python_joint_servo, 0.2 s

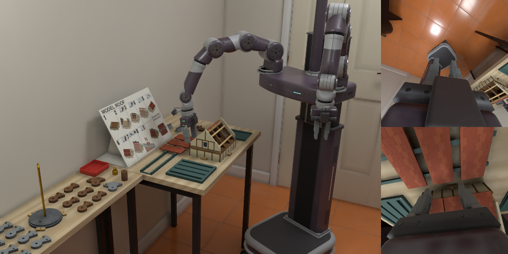R joints 21 70 16 69 12 32 -147, 473 -321 59, -6 14 -99, -91 -42 0, 66. L joints 30 15 32 110 0 25 13, 331 345 259, -3 -2 -100, 68 -73 -1, 28. Torso joints 857. Base. Camera 1748 1300 948, -57 -73 -37, -79 62 0
right.servo_j([0.367, 1.220, 0.279, 1.208, 0.212, 0.552, -2.559])
right.gripper.move(0.066)
left.servo_j([0.527, 0.261, 0.552, 1.922, 0.002, 0.440, 0.225])
left.gripper.move(0.028)
torso.move(0.857)
base.move(0.000, 0.000, 0.000)

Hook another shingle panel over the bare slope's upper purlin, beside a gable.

right.servo_j([0.364, 1.298, 0.267, 1.143, 0.213, 0.560, -2.557])
left.servo_j([0.526, 0.261, 0.552, 1.921, 0.002, 0.440, 0.226])
